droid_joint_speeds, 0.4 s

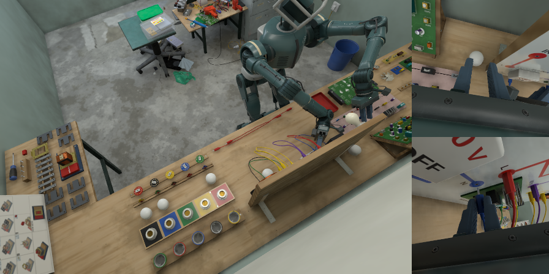R joints 100 1 -138 75 -131 96 -127, 628 -183 103, 64 -74 -19, 0 -25 97, 13. L joints 119 15 -114 81 -98 62 -109, 631 50 235, 65 0 -76, 1 -100 0, 25. Torso joints 314. Base. Camera 806 -838 1145, -45 16 -88, 47 88 -8

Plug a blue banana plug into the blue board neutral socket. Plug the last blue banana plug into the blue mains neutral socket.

[-0.10, -0.01, 0.07, -0.25, -0.08, -0.09, -0.15, 1.00, 0.00, 0.00, 0.00, 0.00, 0.00, 0.00, -0.01, 0.77, -0.001, 0.000, 0.000, 0.000]
